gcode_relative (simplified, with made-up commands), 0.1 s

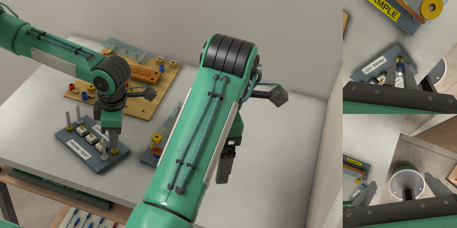R 578 11 301, 0 0 -100, 0 -100 0, 110. L 402 286 72, -1 0 -100, -14 -99 0, 16. Base. Camera 384 -530 917, 14 72 -68, 99 -15 5

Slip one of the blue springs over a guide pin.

T2 G91 G1 X0.0 Y0.1 Z-6.0 A-0.1 B-0.2 C0.0 S13.3
